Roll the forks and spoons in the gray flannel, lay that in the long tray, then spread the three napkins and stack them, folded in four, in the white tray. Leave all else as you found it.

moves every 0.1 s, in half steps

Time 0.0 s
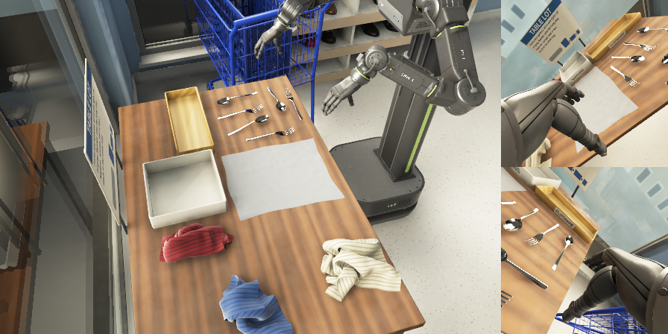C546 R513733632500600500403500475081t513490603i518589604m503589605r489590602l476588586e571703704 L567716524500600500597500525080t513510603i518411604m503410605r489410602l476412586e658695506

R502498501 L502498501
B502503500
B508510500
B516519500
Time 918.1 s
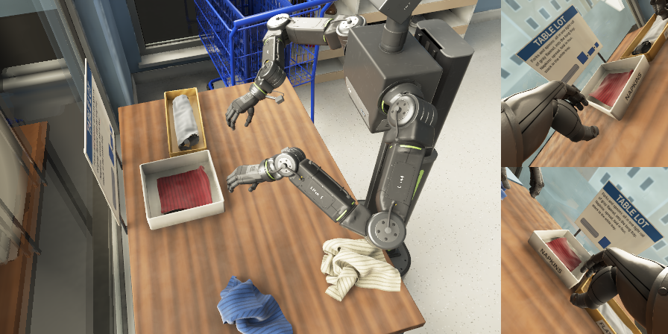C546 R485730518478597487416475452040t512513604i518566606m503566605r489566602l477568592e524694611 L488730450474596505595527482039t513487604i518434605m503434605r489434602l477433592e579714399

B500517509
R503498497 L503500497 B500531516
B500543522
B500552528
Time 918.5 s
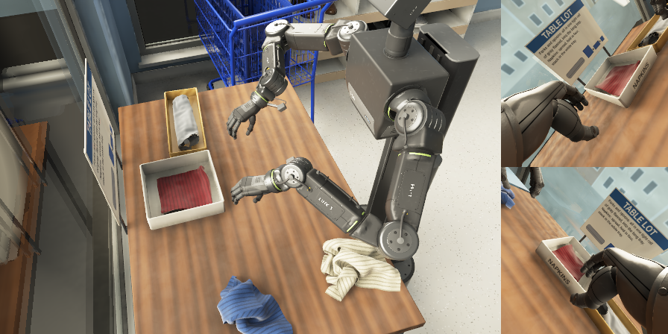C546 R487730503479597486418475449040t512513604i518566606m503566605r489566602l477568592e523694596 L493730435474596504595526486039t513487604i518434605m503434605r489434602l477433592e586714387

B499559532
B499564534
R503498503499500502500 B499566534
B499564534
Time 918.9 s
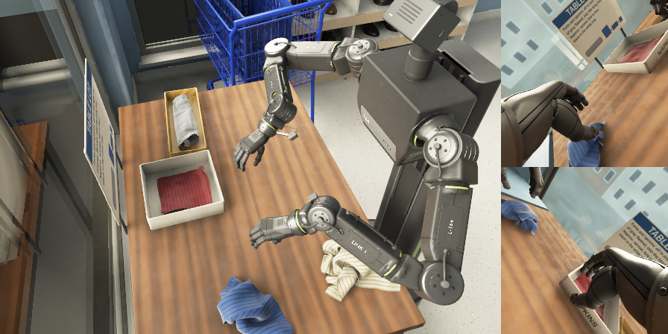C546 R494730467480597484423475442040t512513604i518566606m503566605r489566602l477568592e521694563 L507730399473596501596527495039t513487604i518434605m503434605r489434602l477433592e604714361

B499561532
B500555529
B500546524
B500535519
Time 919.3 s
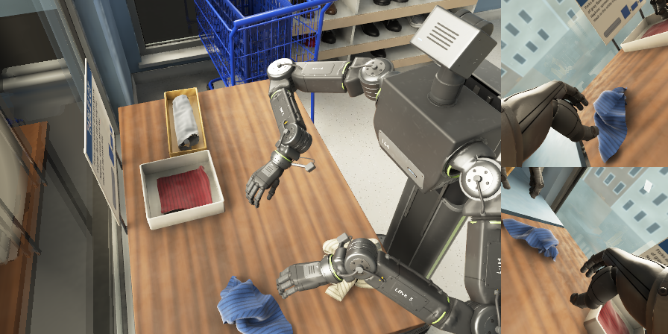C546 R504729434481597483428474435040t512513604i518566606m503566605r489566602l477568592e523694534 L522730368473596500596527503039t513487604i518434605m503434605r489434602l477433592e621714339

B500522512
B500510505
hold
hold
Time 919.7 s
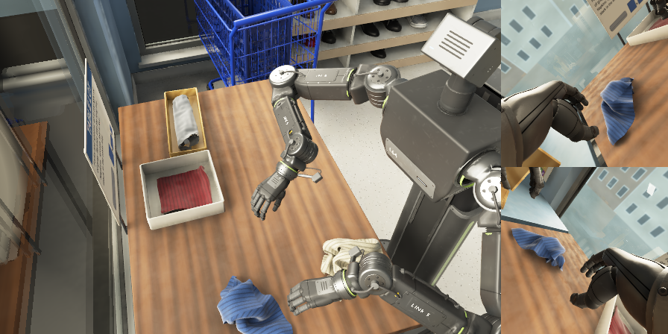C546 R507730427481597482430474434040t512513604i518566606m503566605r489566602l477568592e524694526 L526730361473596499596527505039t513487604i518434605m503434605r489434602l477433592e626715333

hold
hold
hold
hold
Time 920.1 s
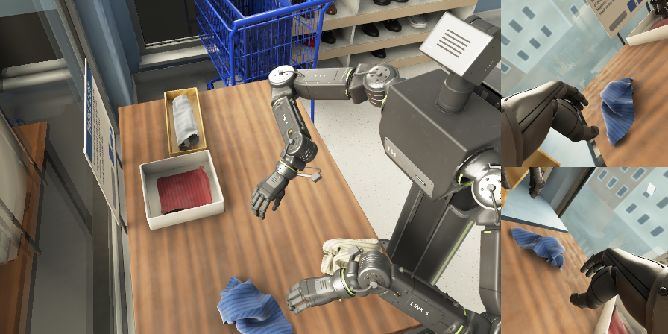C546 R507730427481597482430474434040t512513604i518566606m503566605r489566602l477568592e523694526 L526730361473596499596527505039t513487604i518434605m503434605r489434602l477433592e626714333

hold
hold
L498508499499502497500t500501500i500499500m500499500r500499500l500499500
L493522496498506495500
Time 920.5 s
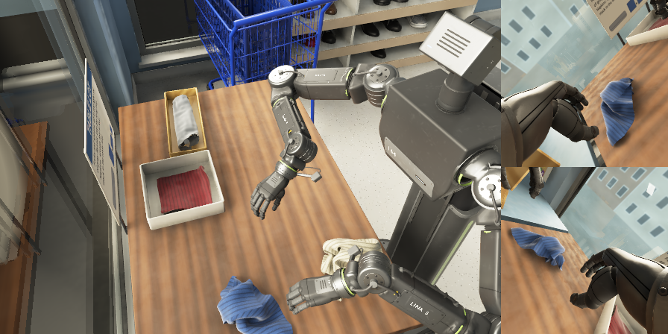C546 R507730427481597482430474434040t512513604i518566606m503566605r489566602l477568592e523694526 L526730361474596499596526505040t513487604i518434605m503434605r489434602l477432592e626714333

L482546492500512488500l500499500
L474564488500518484500t500501500
L467580484500520479500
L466586483498522478500
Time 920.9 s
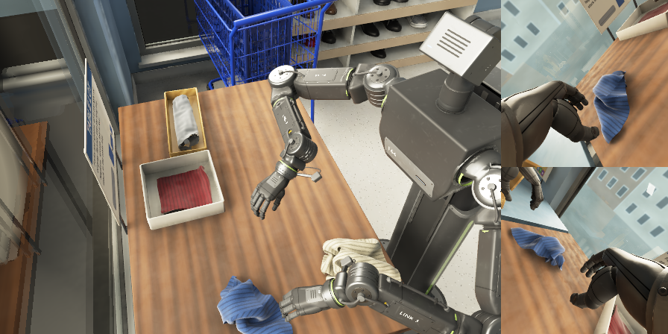C546 R506730427481597482430474434040t512513604i518566606m503566605r489566602l477568592e523694526 L522740359482598500598518496041t513488604i518433605m503433605r489433602l477432592e623715334

L465588485498522478500
L469584485497522480500
L476574489497516485500
L483560493499512490500
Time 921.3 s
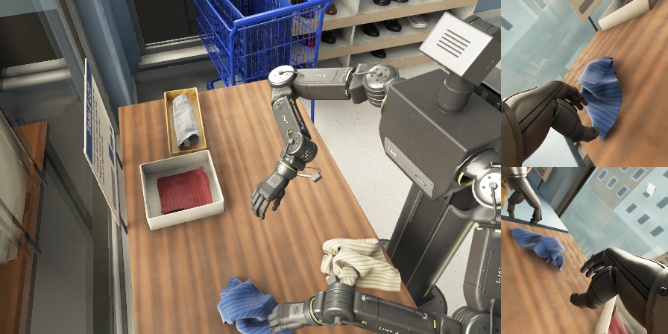C546 R506730427481597482430474434040t512513604i518566606m503566605r489566602l477568592e523694526 L517754357494600501599506484042t513488604i518433605m503433605r489433602l477432592e615717337

L493548496
L498540499
L502536501
L502534501
